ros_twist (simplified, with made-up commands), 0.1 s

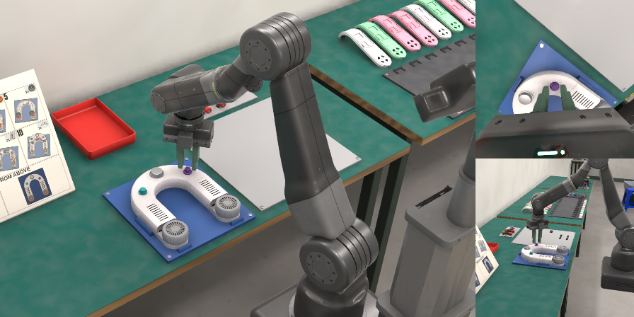R 541 22 64, 0 0 -100, -74 -67 0, 22. Base. Camera -643 893 1259, 59 -51 -62, -62 -78 6

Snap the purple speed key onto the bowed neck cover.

twist: {linear: {x: 0.000, y: 0.000, z: 0.000}, angular: {x: 0.00, y: 0.00, z: 0.00}}
gripper: {position: 0.000}
cmd_vel: {linear: {x: 0.000, y: 0.000}, angular: {z: 0.00}}
